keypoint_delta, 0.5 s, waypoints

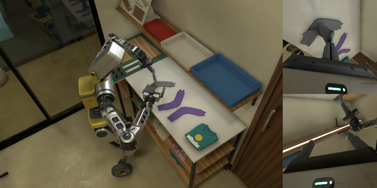R -30 1238 1109, 30 17 94, -95 0 31, 110. L -57 1379 1426, 44 89 -12, 86 -46 -22, 3. Base. Camera 2331, -8 76 65, 99 11 0

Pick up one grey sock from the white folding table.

L603622498492506502499501501 B500500500
